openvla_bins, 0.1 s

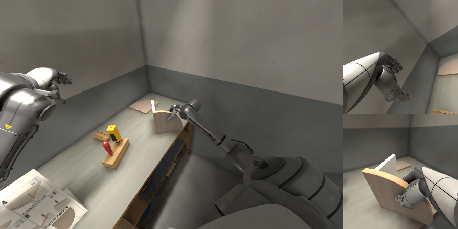R -27 25 851, -56 71 43, -23 -63 74, 11, tips 16 36 134, 24 63 136, 7 64 135, -11 63 131. L -435 -95 480, -22 32 92, 15 95 -29, 70, tips 12 -8 133, 25 -94 135, 7 -94 135, -11 -95 132. Base. Head -30 40. Camera 714, 0 -77 -64

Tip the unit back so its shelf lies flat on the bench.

130 131 125 134 126 130 1 128 128 128 128 128 128 128 128 128 128 128 128 128 128 128 128 128 128 174 128 128 128 128 128 128 128 128 128 128 128 128 128 128 128 128 128
